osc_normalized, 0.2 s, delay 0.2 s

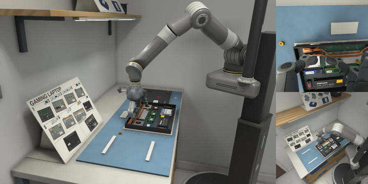R 411 466 66, 3 -6 -100, 41 -91 6, 23, tips 0 -24 158, 30 125 156, 0 22 160, -30 125 157. Base. Camera -390 1315 593, 64 -70 -32, -73 -68 2

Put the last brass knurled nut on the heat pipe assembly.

[-0.034, 0.135, -0.003, 0.006, 0.005, 0.512, 0.69, 0.000, 0.000, 0.000, 0.000, 0.000, 0.000, 0.000, 0.000, 0.000, 0.000, 0.000, 0.000, 0.000, 0.000, 0.000]
